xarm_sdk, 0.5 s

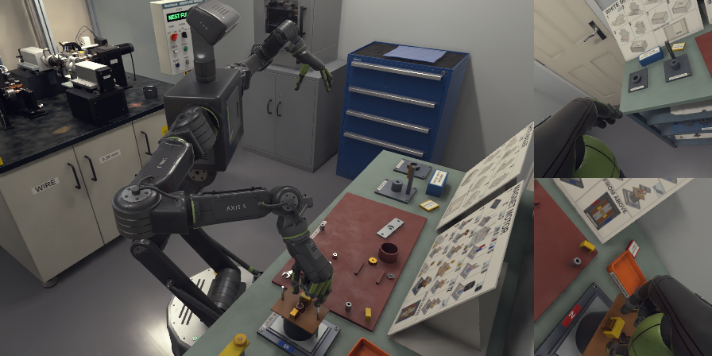R 369 -507 108, -21 -20 -96, 91 -40 -12, 23, tips 15 23 124, 14 77 126, 6 44 70, -10 40 62, -22 40 58. L 333 302 306, 0 0 -100, -100 0 0, 96, tips 15 12 123, 21 -106 124, 4 -106 125, -13 -107 122, -28 -104 102. Base. Camera 376 -1083 775, -13 84 -53, 99 15 -1
right.set_servo_cartesian([368.5, -507.0, 108.0, -173.1, 15.5, 68.2])
right.set_gripper_position(201)
right.move_thumb(14.7, 22.7, 124.2)
right.move_index(14.3, 76.5, 125.6)
right.move_middle(6.2, 44.2, 70.4)
right.move_ring(-9.9, 40.3, 62.0)
right.move_little(-21.7, 39.8, 57.7)
left.set_servo_cartesian([333.1, 301.8, 306.2, 179.8, 0.0, -89.9])
left.set_gripper_position(850)
left.move_thumb(15.0, 12.0, 123.1)
left.move_index(21.1, -105.7, 124.2)
left.move_middle(4.0, -106.2, 125.3)
left.move_ring(-12.6, -106.9, 121.5)
left.move_little(-28.2, -104.4, 102.2)
base.move(0.0, 0.0, 0.0)

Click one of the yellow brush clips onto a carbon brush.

right.set_servo_cartesian([369.0, -506.7, 128.5, -173.1, 15.5, 68.2])
right.set_gripper_position(175)
right.move_thumb(14.9, 22.8, 124.2)
right.move_index(14.3, 71.5, 125.6)
right.move_middle(6.2, 43.2, 73.8)
right.move_ring(-9.9, 40.3, 66.0)
right.move_little(-21.3, 39.5, 58.7)
left.set_servo_cartesian([333.0, 301.9, 306.2, 179.9, 0.0, -89.9])
base.move(0.1, 0.1, 0.0)
